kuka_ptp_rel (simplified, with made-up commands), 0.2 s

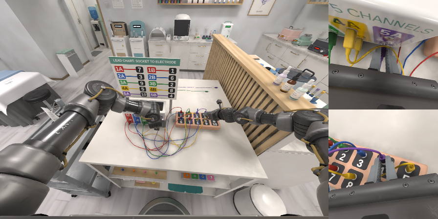R joints 76 44 -115 76 -5 -7 -86, 707 -325 73, 68 32 -66, 43 -90 1, 12. L joints 86 1 -125 82 -47 -31 -15, 616 40 49, 53 -4 -84, -9 -100 0, 12. Torso joints 854. Base. Head 0 45. Camera 128 1 693, 71 0 -71, 0 -100 0

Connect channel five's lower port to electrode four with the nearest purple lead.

R: PTP_REL {A1 -0.53, A2 -0.34, A3 0.01, A4 -0.75, A5 0.38, A6 0.29, A7 -0.11}
R: GRIP(0.0)
L: PTP_REL {A1 -0.04, A2 -0.13, A3 -0.01, A4 -0.81, A5 0.26, A6 0.54, A7 -0.53}
L: GRIP(0.0)
